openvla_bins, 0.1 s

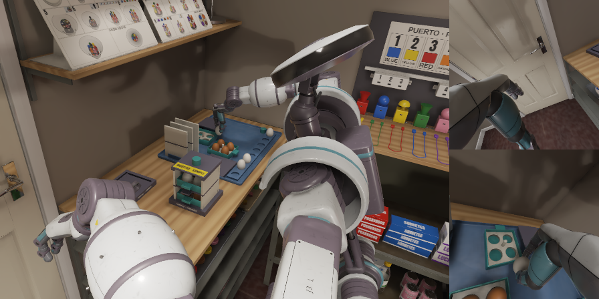R -30 -122 1845, -5 86 51, -41 -48 78, 20, tips 22 30 153, 23 84 155, 9 56 78. L -337 253 769, -6 86 51, 96 20 -22, 119, tips 22 14 152, 30 -130 154, 6 -130 154. Base. Camera 931, 5 -86 -51

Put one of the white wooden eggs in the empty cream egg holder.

110 125 128 129 127 128 9 128 128 128 128 128 128 128 128 128 128 128 128 128 128 128 255 128 128 128 128 128 128 128 128 128 128 128 128
